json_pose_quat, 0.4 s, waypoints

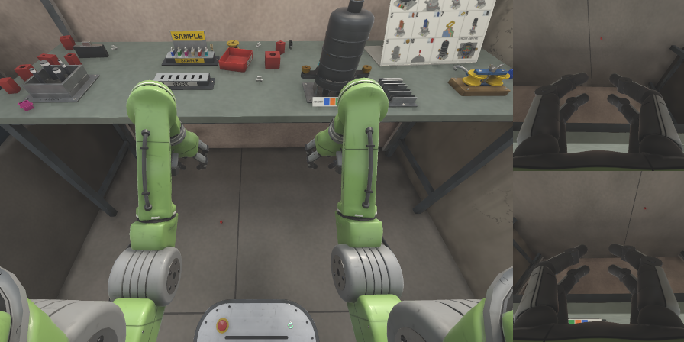R 519 -194 763, 29 -1 -96, -1 100 -1, 30, tips 18 -23 146, 18 23 146, -18 23 146, -18 -23 146. L 517 190 761, 29 0 -96, 0 100 0, 30, tips 18 23 147, 18 -23 147, -18 -23 147, -18 23 147. Base. Head 0 52. Camera 108 0 1241, 61 0 -79, 0 -100 0
{"right": {"position": [0.519, -0.194, 0.763], "rotation": [0.146, -0.004, 0.989, -0.004], "gripper": 0.030, "thumb": [0.018, -0.023, 0.146], "index": [0.018, 0.023, 0.146], "middle": [-0.018, 0.023, 0.146], "ring": [-0.018, -0.023, 0.146]}, "left": {"position": [0.517, 0.190, 0.761], "rotation": [0.148, -0.002, 0.989, 0.001], "gripper": 0.030, "thumb": [0.018, 0.023, 0.147], "index": [0.018, -0.023, 0.147], "middle": [-0.018, -0.023, 0.147], "ring": [-0.018, 0.023, 0.147]}, "base": [0.000, 0.000, 0.000], "head": [-0.001, 0.909]}

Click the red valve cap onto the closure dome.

{"right": {"position": [0.519, -0.194, 0.754], "rotation": [0.147, -0.004, 0.989, -0.004]}, "left": {"position": [0.517, 0.190, 0.752], "middle": [-0.018, -0.023, 0.146]}}
